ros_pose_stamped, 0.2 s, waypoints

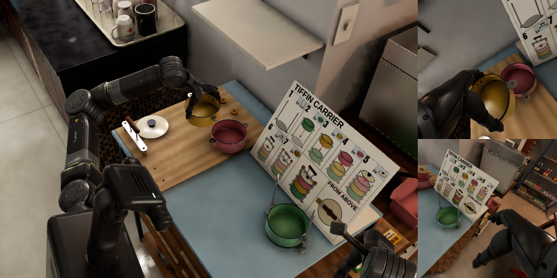R 585 -227 256, -11 27 -96, 92 39 0, 96, tips 15 -12 123, 21 106 124, 4 106 125, -13 107 122, -28 104 102. L 542 462 143, 0 0 -100, -96 -28 0, 96, tips 17 16 121, 22 -113 119, 4 -111 124, -13 -107 122, -28 -104 102. Base. Camera 111 -484 1088, 30 62 -73, 90 -43 1
right_pose: {position: {x: 0.5850, y: -0.2265, z: 0.2562}, orientation: {x: -0.544, y: -0.826, z: -0.082, w: 0.122}}
right_gripper: {position: 0.0960}
right_thumb: {thumb_x: 0.0149, thumb_y: -0.0120, thumb_z: 0.1231}
right_index: {index_x: 0.0211, index_y: 0.1056, index_z: 0.1242}
right_middle: {middle_x: 0.0040, middle_y: 0.1063, middle_z: 0.1253}
right_ring: {ring_x: -0.0125, ring_y: 0.1067, ring_z: 0.1216}
right_little: {little_x: -0.0281, little_y: 0.1044, little_z: 0.1022}
left_pose: {position: {x: 0.5419, y: 0.4618, z: 0.1425}, orientation: {x: -0.800, y: 0.600, z: -0.001, w: 0.001}}
left_gripper: {position: 0.0960}
left_thumb: {thumb_x: 0.0169, thumb_y: 0.0161, thumb_z: 0.1210}
left_index: {index_x: 0.0219, index_y: -0.1132, index_z: 0.1192}
left_middle: {middle_x: 0.0037, middle_y: -0.1115, middle_z: 0.1237}
left_ring: {ring_x: -0.0129, ring_y: -0.1072, ring_z: 0.1217}
left_little: {little_x: -0.0280, little_y: -0.1044, little_z: 0.1020}
base: {forward: 0.0000, left: 0.0000, turn_left: 0.000}

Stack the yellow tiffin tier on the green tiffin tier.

right_pose: {position: {x: 0.5852, y: -0.2266, z: 0.2560}, orientation: {x: -0.544, y: -0.826, z: -0.082, w: 0.122}}
left_pose: {position: {x: 0.5455, y: 0.4119, z: 0.1729}, orientation: {x: -0.800, y: 0.600, z: -0.001, w: 0.000}}
left_thumb: {thumb_x: 0.0101, thumb_y: -0.0029, thumb_z: 0.1240}
left_index: {index_x: 0.0209, index_y: -0.0932, index_z: 0.1252}
left_middle: {middle_x: 0.0053, middle_y: -0.0922, middle_z: 0.1258}
left_ring: {ring_x: -0.0119, ring_y: -0.1010, ring_z: 0.1230}
left_little: {little_x: -0.0279, little_y: -0.1046, little_z: 0.1019}
base: {forward: 0.0001, left: -0.0001, turn_left: 0.000}
